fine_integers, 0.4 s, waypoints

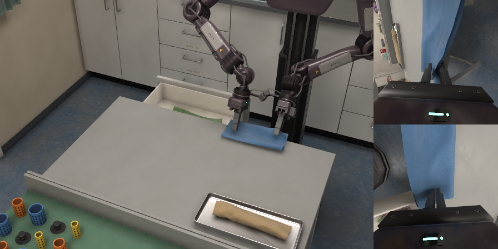R 465 -105 859, 43 0 -90, 90 -1 43, 4. L 442 60 862, 77 -1 -64, -64 0 -77, 19. Base. Camera 1917 357 2069, -71 -33 -62, -41 91 -1
46548,-10495,85852,19810,19661,4472,375,44234,5974,86243,-16966,17089,-7970,1919,0,0,0

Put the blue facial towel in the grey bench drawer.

46311,-10660,85176,19836,19732,4349,736,44084,5983,85968,-16973,17088,-7966,734,-1,-9,2
